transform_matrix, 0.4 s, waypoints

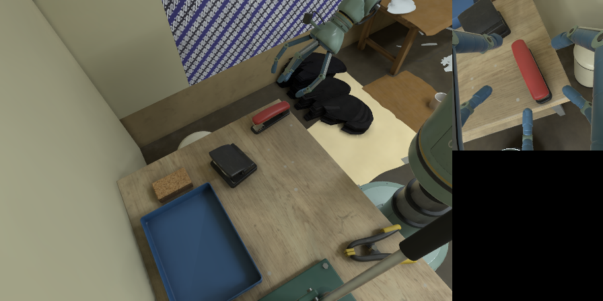R 288 -441 130, 78 0 -63, -62 -21 -76, 101, tips 0 -59 192, 54 -17 192, 33 45 192, -33 45 192, -54 -18 192. Camera 681 66 774, -15 -52 -84, -88 47 -13
matrix: 0.137 -0.616 0.776 0.288 -0.977 -0.213 0.003 -0.441 0.163 -0.758 -0.631 0.130; gripper: 0.101; thumb: 0.000 -0.059 0.192; index: 0.054 -0.017 0.192; middle: 0.033 0.045 0.192; ring: -0.033 0.045 0.192; little: -0.054 -0.018 0.192

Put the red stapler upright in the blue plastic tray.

matrix: 0.066 -0.643 0.763 0.305 -0.998 -0.045 0.048 -0.433 0.004 -0.764 -0.645 0.100; gripper: 0.097; thumb: 0.000 -0.055 0.192; index: 0.052 -0.017 0.191; middle: 0.032 0.044 0.191; ring: -0.032 0.044 0.191; little: -0.052 -0.017 0.191
